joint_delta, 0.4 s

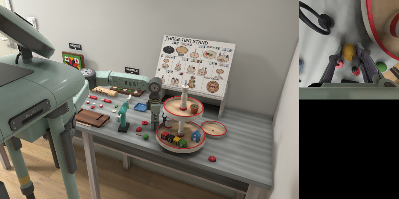R joints -24 98 92 100 82 87 -15, 692 -224 25, 0 0 -100, -86 -51 0, 37. Torso joints 618. Base. Camera -345 -664 816, 79 36 -49, 42 -91 1

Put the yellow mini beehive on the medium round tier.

R507555440475436554507496 B500500500
